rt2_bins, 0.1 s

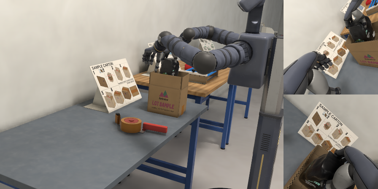R 511 -4 1077, 0 0 -100, 100 4 0, 50, tips 17 12 125, 21 77 126, 4 77 126, -12 79 122, -27 79 109. L 482 272 1114, 20 -17 -97, -74 62 -26, 63, tips 15 -8 124, 21 -86 125, 4 -86 125, -12 -87 122, -28 -88 109. Base. Camera -273 1869 1446, 44 -86 -27, -88 -47 7

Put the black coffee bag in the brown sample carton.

0 128 128 114 128 128 128 157 128 127 129 128 128 128 128 130 128 128 128 128 128 128 128 128 128 128 128 128 128 90 128 128 128 128 128 128 128 128 128 128 128 128 128 128 128 128 128 128
